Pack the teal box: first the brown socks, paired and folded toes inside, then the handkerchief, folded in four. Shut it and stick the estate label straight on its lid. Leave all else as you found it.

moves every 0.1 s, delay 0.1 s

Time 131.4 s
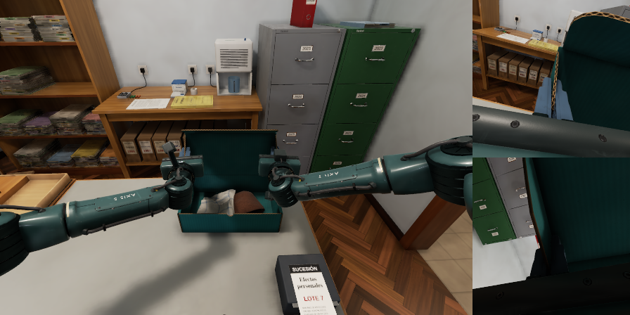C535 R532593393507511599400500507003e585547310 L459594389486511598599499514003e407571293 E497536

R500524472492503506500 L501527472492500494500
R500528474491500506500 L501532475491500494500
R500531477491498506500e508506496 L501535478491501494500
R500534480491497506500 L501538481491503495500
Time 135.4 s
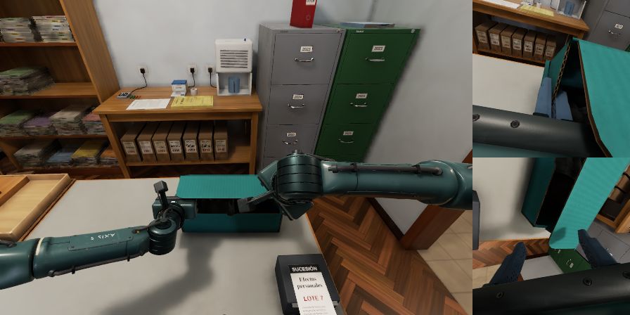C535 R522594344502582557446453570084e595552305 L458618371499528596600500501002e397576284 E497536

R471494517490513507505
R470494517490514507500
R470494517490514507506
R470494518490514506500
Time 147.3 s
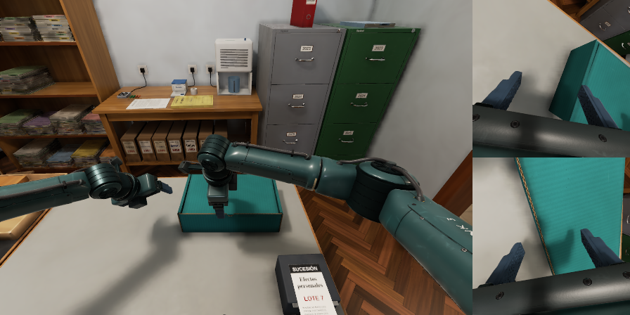C535 R490613355500596530500470596086e560561313 L436619363515581556592468523086e382552277 E497536

R499492485504500500494 L491487472493482495494
R499492484504500500500 L491488472493482495500
R499491484504500500494 L491487472493482495494
R498491485504500500500 L492487472494483496500
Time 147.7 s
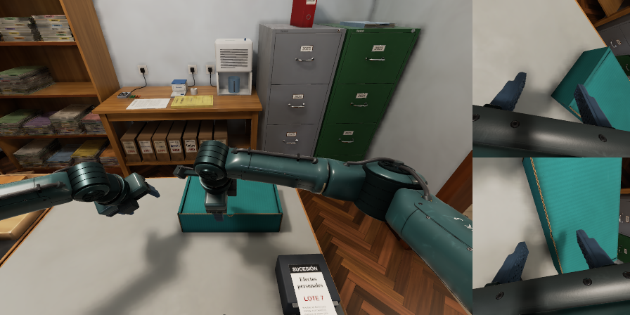C535 R490609349500594535500465594074e562560313 L433613352506585552580465548074e377550271 E497536

R499492485504500500494 L491487471494483496495
R499492485504500500500 L491487471493483496500
R499491484504500499495 L492487471493482495494
R498491484504500499500 L492487472493482495500e493492487
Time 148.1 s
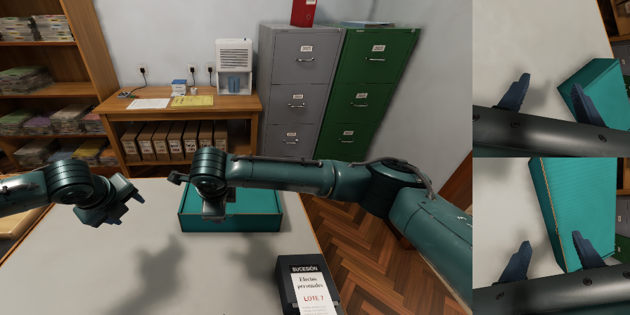C535 R489605342500591541500459591061e563560313 L429608340499589545563466570062e374548266 E497536

R498491484504500500494 L491487472494482496494e494489488
R498491485504500500500 L492487471493483496500e494492487
R499492486503500500500 L493487473494484496500
R499495491502500500500 L495492483496490497500
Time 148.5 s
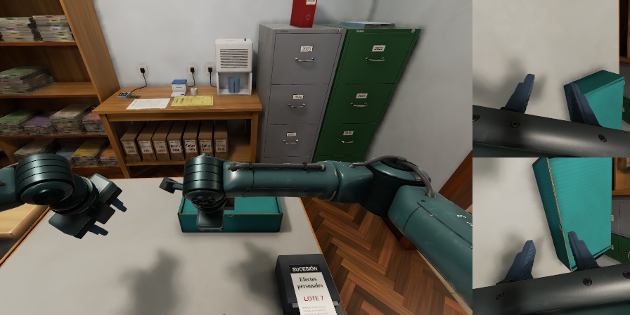C535 R489601336500589546500454589050e562559313 L426602328495593536541469586050e371544260 E497536

L498498494498496499500
hold
hold
L500500500 B499500500
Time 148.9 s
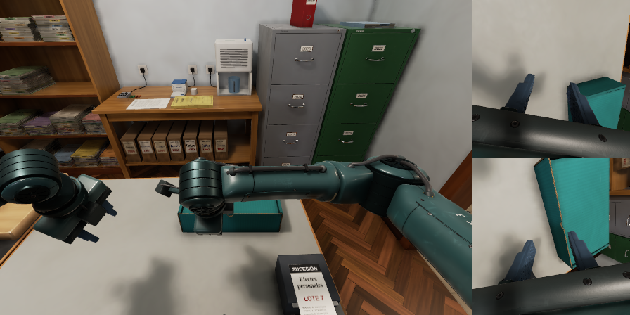C535 R488600333500588548501452588050e562558313 L425600323494595532532472591050e370544258 E497536

R500500499 B492500500
B478500500
B462500499
B450500499
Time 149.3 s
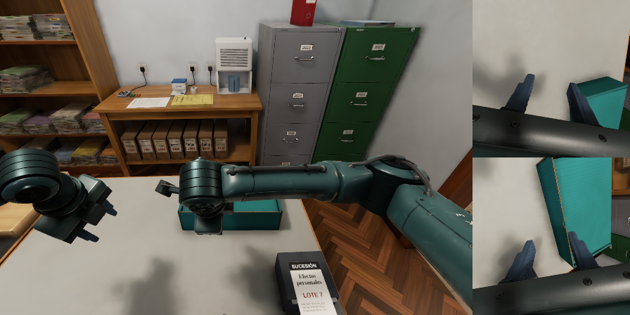C535 R488600333500588547501453588050e562558310 L425600323494595531532472591050e371544254 E497536

B442500499
B439500499
B441500499
B449500499
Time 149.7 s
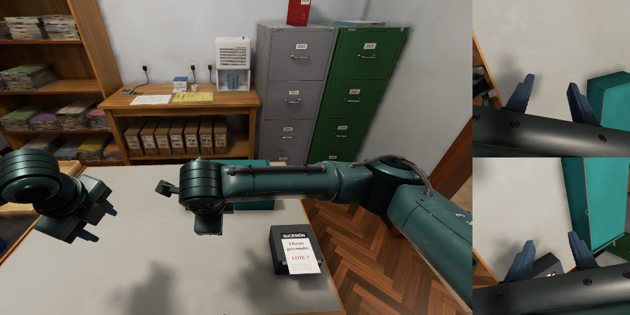C535 R488600333500588548500452588050e562558313 L425600323494595532532472590050e370544258 E497536

B461500500
B476500500
hold
hold
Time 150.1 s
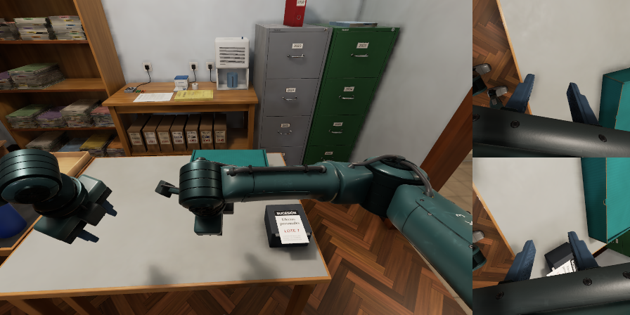C535 R488600333500588548500452588050e562559314 L425600323494595532532471590050e370544258 E497536

hold
hold
R500499499
hold
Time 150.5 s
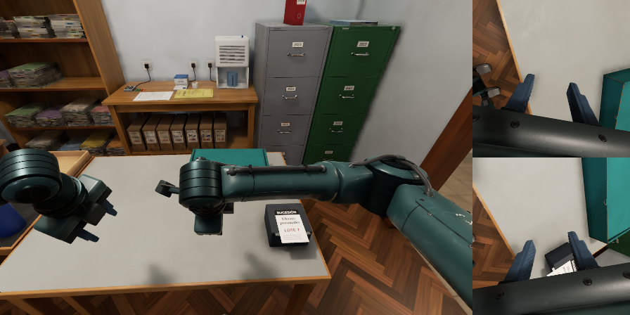C535 R488600333500588548501452588050e562558313 L425600323494595532532472590050e370544258 E497536

hold
hold
hold
R521502498507499500497
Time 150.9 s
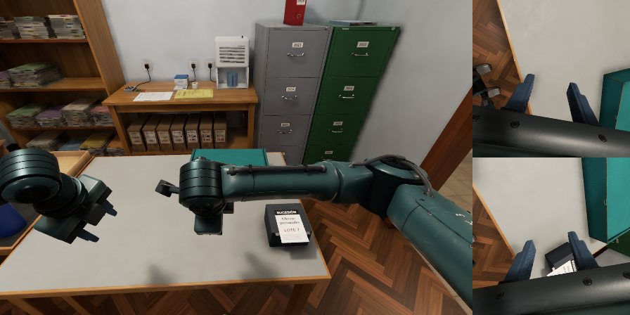C535 R488600333500588548501452588050e562558313 L425600323494595532532472590050e370544258 E497536

R541505496513499500496
R552506495516499501500
R552505495516499501500
R551505495516498500500
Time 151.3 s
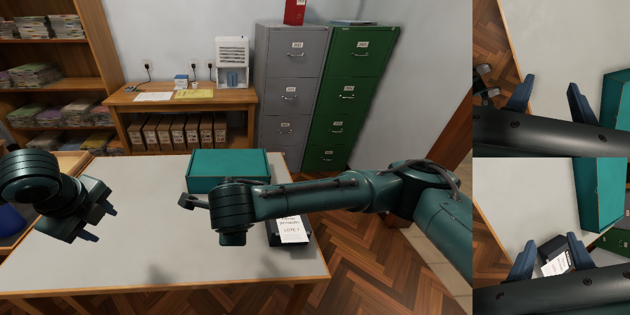C535 R502601332499580560500440580046e575559311 L425600323494595532532472590050e370544258 E497536

R550506495516498500496
R550506495516499500500
R548507495516499500500e547500470
R542510495517499501500e539503469
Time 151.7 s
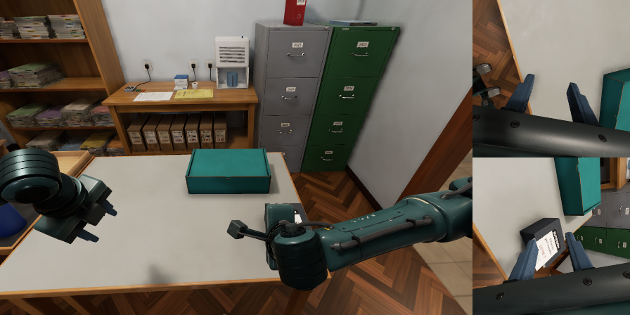C535 R523604330497564577498423564042e597561302 L425600323494595532532472590050e370544258 E497536

R534515496517499501500
R525521497517500501500
R517525498517500500497
R508530498518500501500
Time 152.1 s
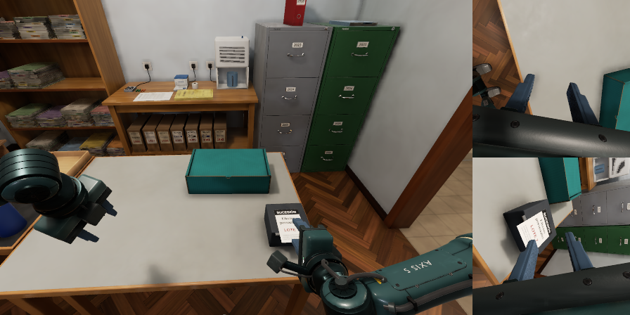C535 R539611328496541591499409541042e611566289 L425600323494595532532472590050e370544258 E497536

R502534498518500501500e489537490
R499536498518500501500e486541488
R499533498517500501500e486539484
R500521498511500501500e491525488
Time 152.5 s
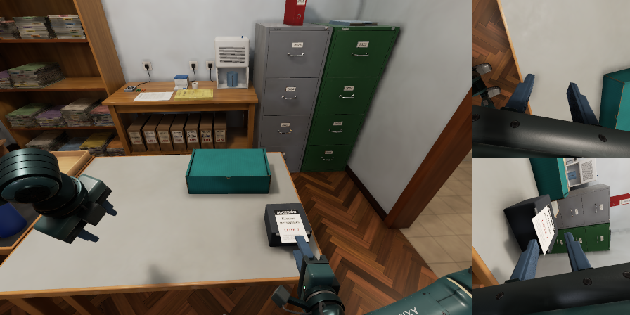C535 R540624327495520598499402520039e607578285 L425600323494595532532472590050e370544258 E497536

R500508499
hold
hold
hold
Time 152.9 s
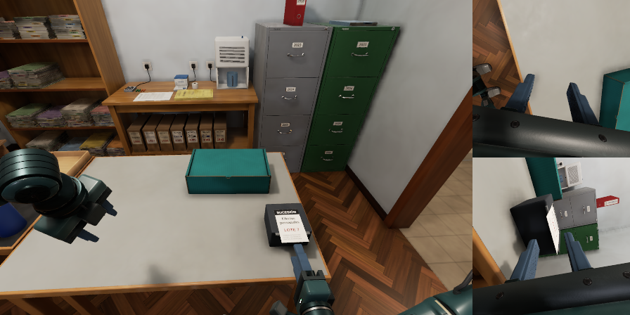C535 R540629326495510599500400510039e605584282 L425600323494595532532472590050e370544258 E497536

hold
R500499500
hold
hold
hold
